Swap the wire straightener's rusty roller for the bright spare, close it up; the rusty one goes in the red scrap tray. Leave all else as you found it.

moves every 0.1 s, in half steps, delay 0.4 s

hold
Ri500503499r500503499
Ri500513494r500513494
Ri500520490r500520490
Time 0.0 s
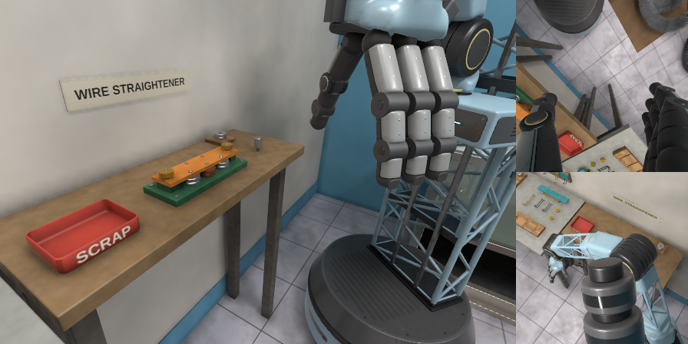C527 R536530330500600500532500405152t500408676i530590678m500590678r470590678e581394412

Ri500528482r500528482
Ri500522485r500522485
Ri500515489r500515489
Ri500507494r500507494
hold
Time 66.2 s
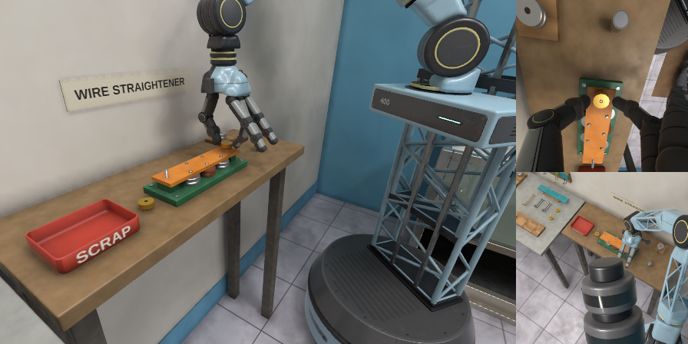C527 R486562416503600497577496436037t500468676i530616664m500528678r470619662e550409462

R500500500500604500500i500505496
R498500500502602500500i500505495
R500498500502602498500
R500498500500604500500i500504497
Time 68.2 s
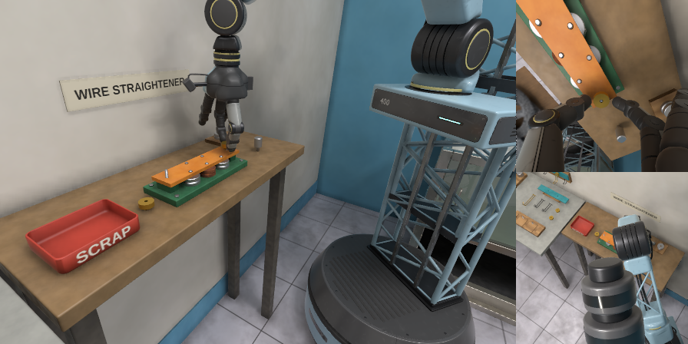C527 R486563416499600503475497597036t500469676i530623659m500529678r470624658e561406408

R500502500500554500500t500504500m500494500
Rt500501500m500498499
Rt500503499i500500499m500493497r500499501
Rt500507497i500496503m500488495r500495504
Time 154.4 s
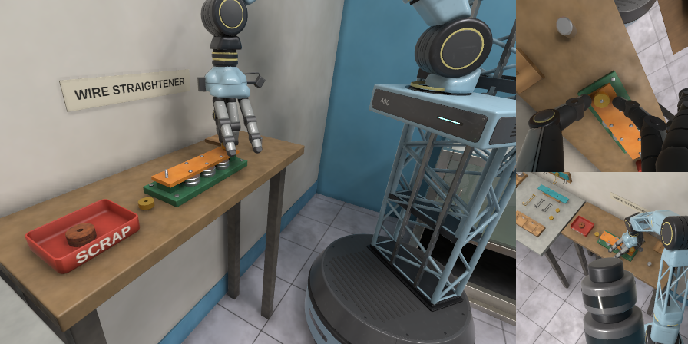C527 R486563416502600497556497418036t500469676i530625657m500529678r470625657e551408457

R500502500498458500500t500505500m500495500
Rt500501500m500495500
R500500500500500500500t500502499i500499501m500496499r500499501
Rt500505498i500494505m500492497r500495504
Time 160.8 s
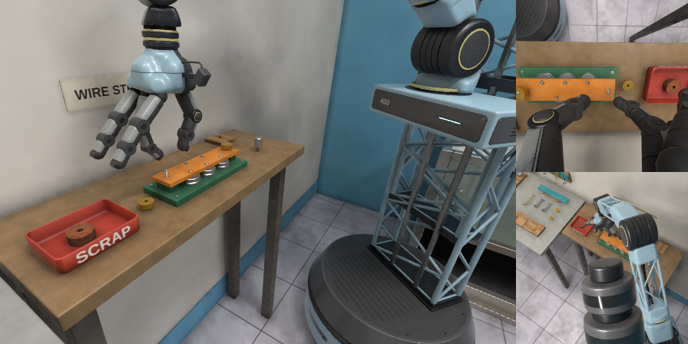C527 R460554374499600498460498408040t500468676i530624657m500530678r470625657e542418418

R485544476498414500500
R492538488500436500500
R497524495500460502500
R500510498
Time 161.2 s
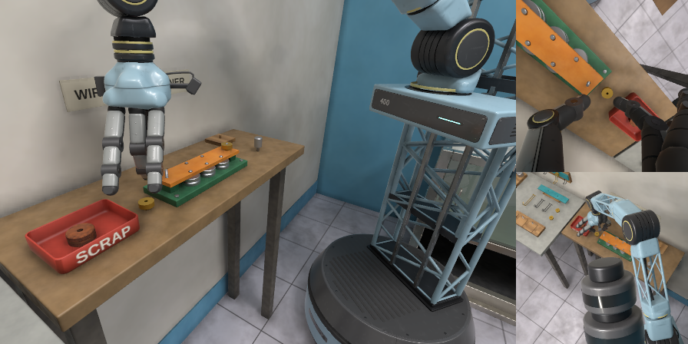C527 R454560363501600497533497406040t500468676i530624657m500530678r470625657e531430421

hold
R500500502500500500500
hold
hold
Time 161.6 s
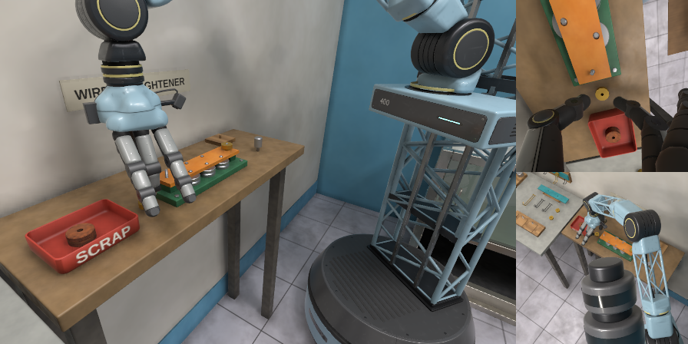C527 R452566361502600498568497427040t500468676i530624657m500530678r470625657e527435422

R500512500498502500500t500501500m500498500
R502522498t500502499m500496499r500499501
R502528498t500505499i500496504m500491498r500496504
R500524498500502500500t500501500i500501500m500498500r500500501
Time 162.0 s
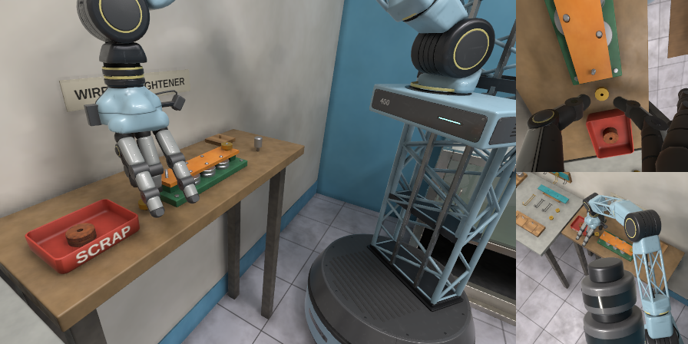C527 R452567361502600498569497427040t500468676i530624657m500530678r470625657e527435422

R500520500m500502501r500501499
R500518500t500500501m500501501
R502512500t500504500m500496500
hold
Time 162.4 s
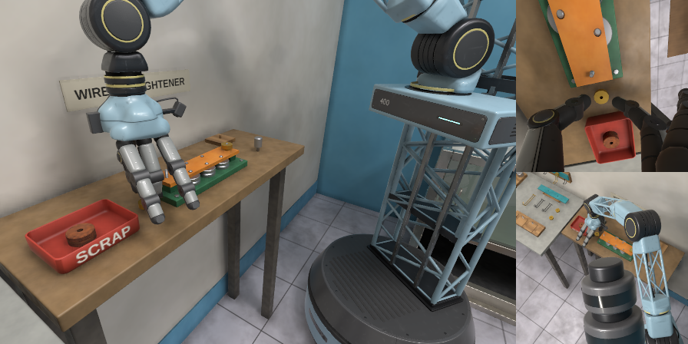C527 R452571361502600497568496427032t500470675i530623658m500525677r470623658e525437422

R500500500t500505500m500495500
Rt500505500m500496500
Rt500502500i500501499m500497499r500502498
Rt500505498i500498501m500491497r500499500
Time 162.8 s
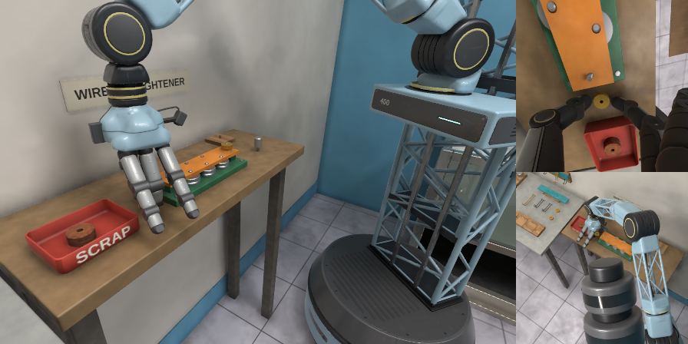C527 R452574361502600497568496426030t500471676i530624658m500525678r470622659e525439421

Rt500508497i500494505m500486495r500495504
Ri500491507m500486495r500493506
R500500500t500509497i500493506m500485495r500494505
Rt500509497i500495504r500495503
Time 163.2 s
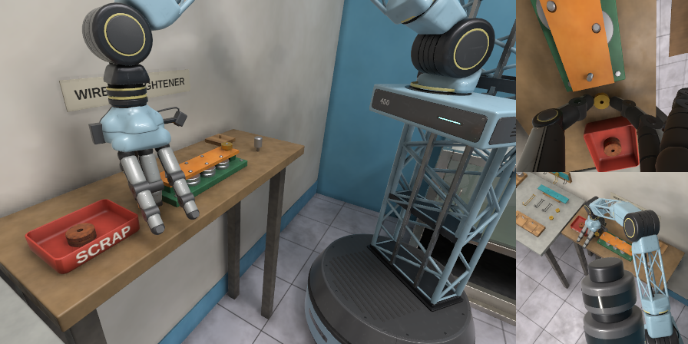C527 R452574361502600497568496426026t500474676i530623658m500523678r470622660e525439421

Ri500497502r500495503
hold
R500498500500498500500
R500488500500490500500i500498501r500504497
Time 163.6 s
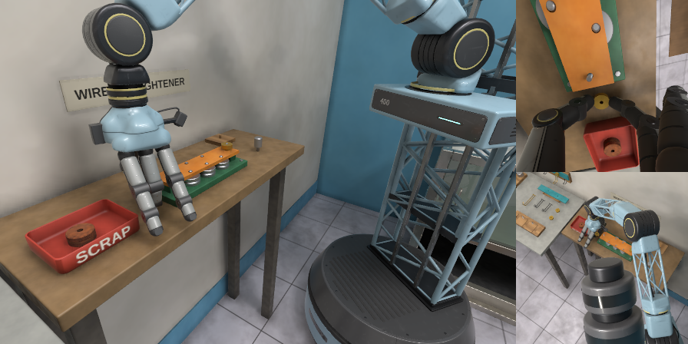C527 R452574361502600497568496426024t500474676i530611668m500521678r470613667e524439421

R500476500500478500500
R502462502500452500500i500497502r500505497
R503454507498428500500i500496502
R507450514498412500500
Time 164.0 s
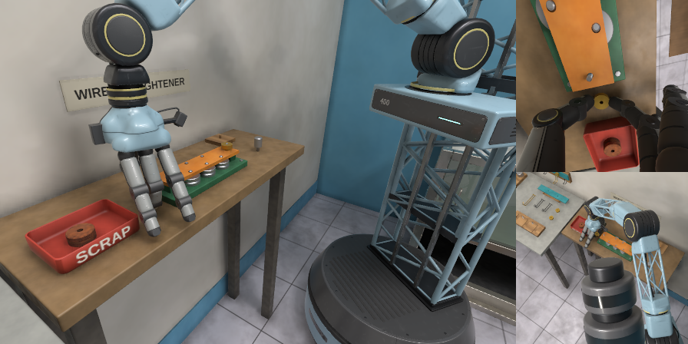C527 R452574361502600497568496427023t500474675i530609670m500521678r470603673e525439422

R512450521500406500500
R516454528500402500500i500497502
R519462535500402500500i500496502
R522474540500408498500
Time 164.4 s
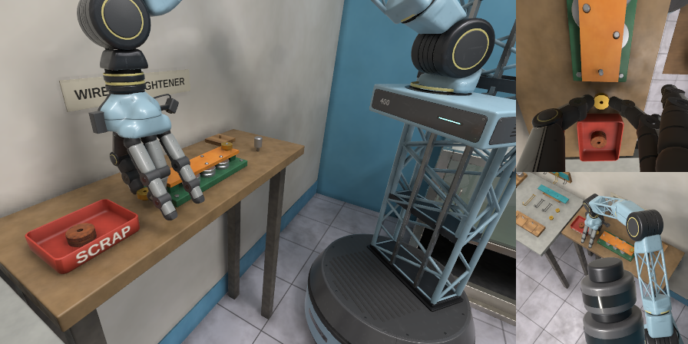C527 R453566362503600498591496459023t500474675i530604672m500521678r470606672e525436428

R524484540500414498500
R518496531500428500500i500498501
R512508519500448500500e489516543
R505510507500472498500e485524531
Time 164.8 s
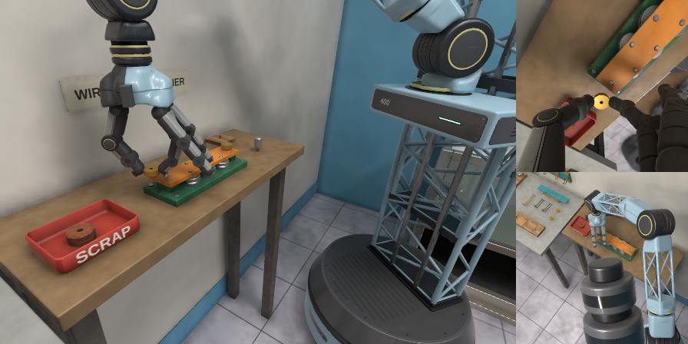C527 R456557368503600501596497527023t500474675i530600674m500521678r470607671e526433440

R500506502500490498500
R500500500
hold
hold
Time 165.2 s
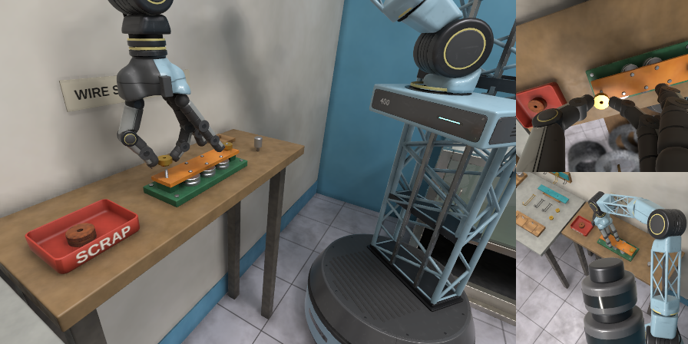C527 R460557373502600502574497568023t500474675i530598675m500521678r470607671e525435448

hold
hold
hold
R498504500
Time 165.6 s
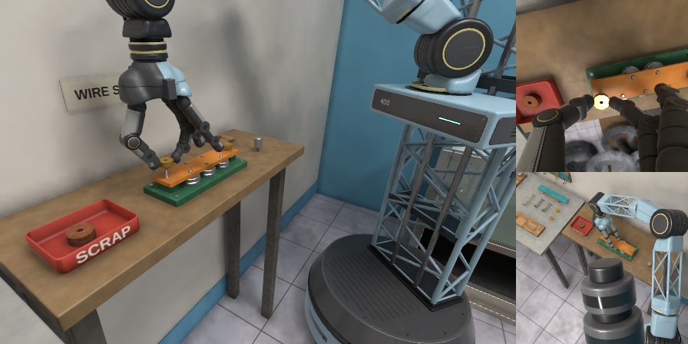C527 R460558374503600503572496569023t500474675i530598676m500521678r470607671e525435448

R498508500
R498510500
R500510502
R500510500
R500510500
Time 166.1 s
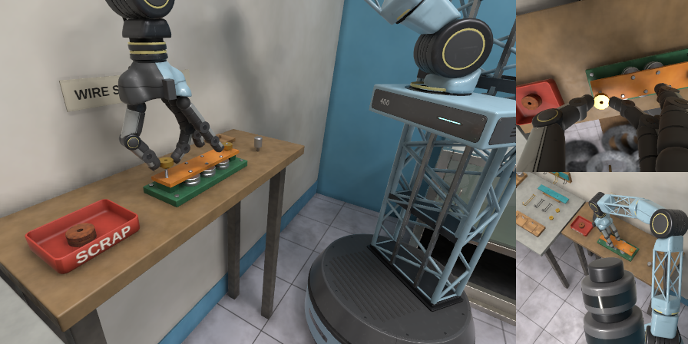C527 R459558374503600503572496569023t500474675i530598676m500521678r470607671e524436448

R500510500
R502510500
R502510500
R500508500
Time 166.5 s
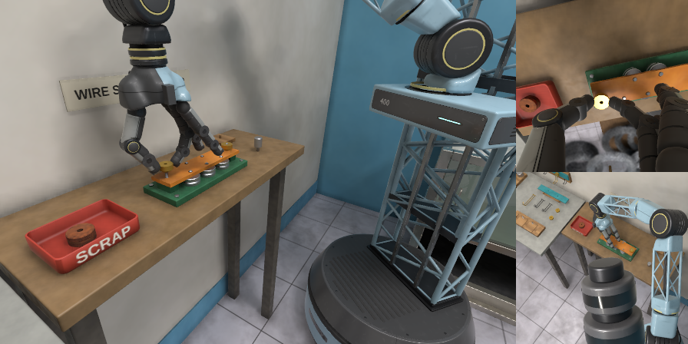C527 R459560374503600503572496569023t500474675i530598676m500521678r470607671e524437448

hold
hold
R500502500500530500500
R502500500500562502500
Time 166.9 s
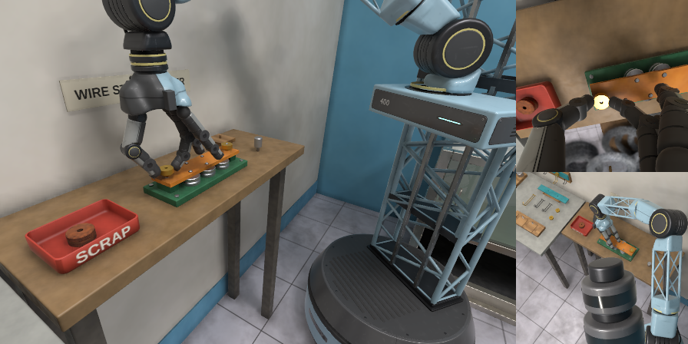C527 R459563374503600503573496569023t500474676i530598676m500521678r470607671e523438448

R502500500500584502500
R502500500500592500500
R502500498500598500500
R502500498500600500500
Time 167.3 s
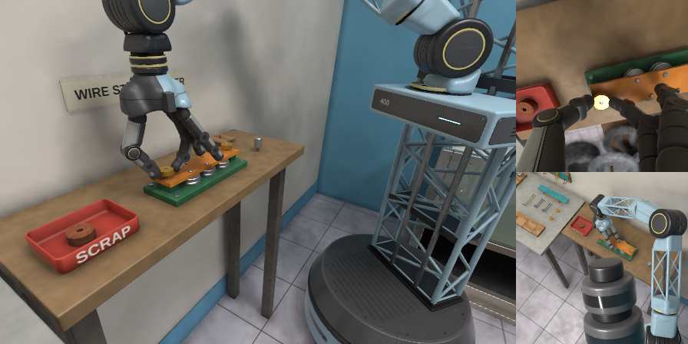C527 R459563374503600502581496558023t500475675i530598676m500521678r470607671e524436446

R500500498500602500500
R500502500500602500500
R500500500502602500500
R500500500502600500500
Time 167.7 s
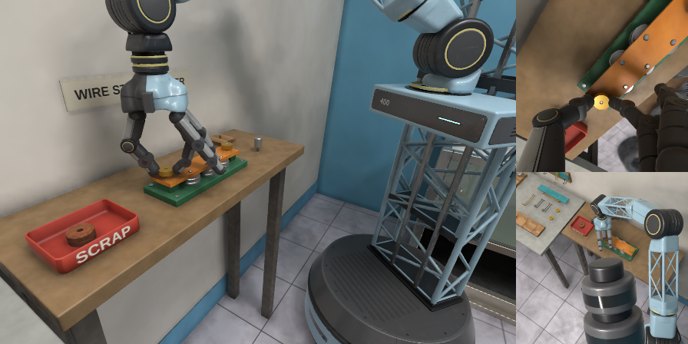C527 R459563374503600499600497495023t500474675i530598676m500521678r470607671e528431440

R500500500500600500500
R500500500500602500500
R500500500500602500500
R500500500500602500500
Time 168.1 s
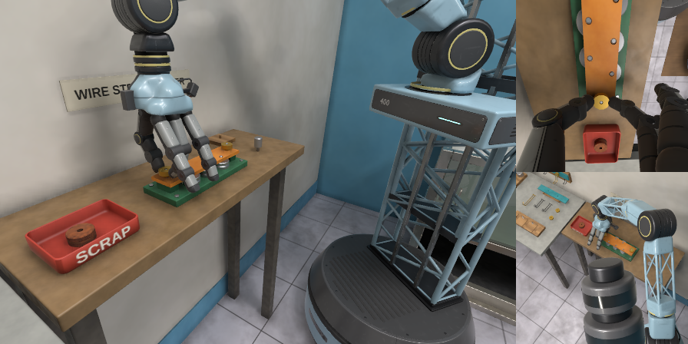C527 R459563373502600498571497429023t500474675i530598676m500521678r470607671e532426432

R500500500500602500500
R500500500502600500500
R500500500502600500500
R500500502500602500500
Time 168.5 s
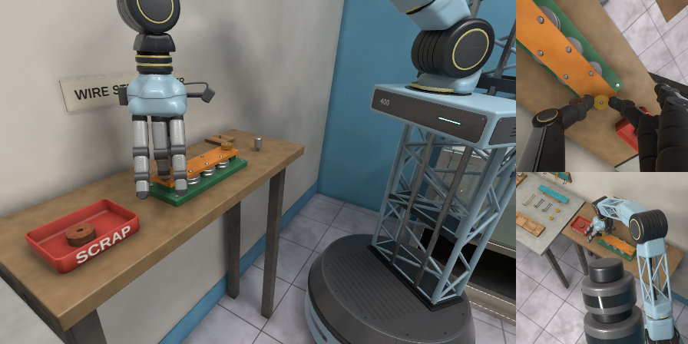C527 R459563373500600496505496400023t500474675i530598676m500521678r470607671e537422423

R500500502500602500500
R500500502502602500500
R500500502502600500500
R502500500500600500500
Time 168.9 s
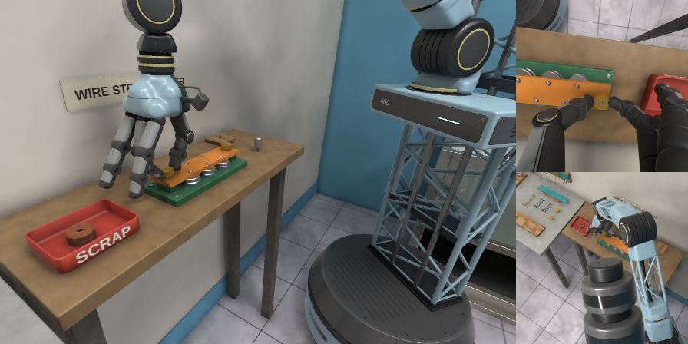C527 R459563373497600498437496422023t500474675i530598676m500521678r470607671e541421413

R502500502500602500500
R502500502502602500500
R502500500502602500500
R502500500500602500500
